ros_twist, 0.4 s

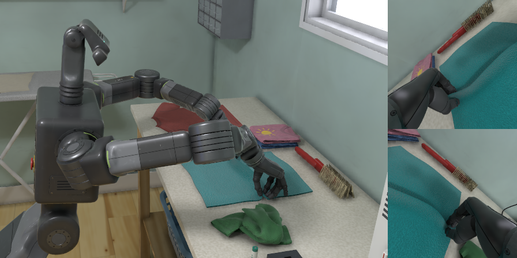R 599 -130 878, 1 0 -100, 100 -1 1, 4, tips 15 26 124, 21 43 123, 4 45 124, -12 47 122, -27 89 109. L 588 115 878, 2 0 -100, -100 0 -2, 4, tips 14 -27 124, 20 -45 124, 4 -46 125, -13 -47 122, -27 -49 109. Base. Camera -1 -1268 1638, 27 87 -40, 96 -28 3

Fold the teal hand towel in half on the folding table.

right_twist: {linear: {x: 0.000, y: 0.001, z: 0.024}, angular: {x: 0.00, y: 0.00, z: 0.00}}
right_gripper: {position: 0.000}
right_thumb: {thumb_x: 0.002, thumb_y: 0.004, thumb_z: 0.000}
right_index: {index_x: 0.000, index_y: 0.000, index_z: 0.000}
right_middle: {middle_x: 0.000, middle_y: -0.006, middle_z: -0.001}
right_ring: {ring_x: 0.000, ring_y: 0.000, ring_z: 0.000}
right_little: {little_x: -0.001, little_y: -0.006, little_z: 0.000}
left_twist: {linear: {x: 0.000, y: 0.000, z: 0.025}, angular: {x: 0.00, y: 0.00, z: 0.00}}
left_gripper: {position: 0.000}
left_thumb: {thumb_x: 0.000, thumb_y: 0.000, thumb_z: 0.000}
left_index: {index_x: 0.000, index_y: 0.002, index_z: 0.000}
left_middle: {middle_x: 0.000, middle_y: 0.000, middle_z: 0.000}
left_ring: {ring_x: 0.000, ring_y: 0.000, ring_z: 0.000}
left_little: {little_x: 0.000, little_y: 0.000, little_z: 0.000}
cmd_vel: {linear: {x: 0.000, y: 0.000}, angular: {z: 0.000}}
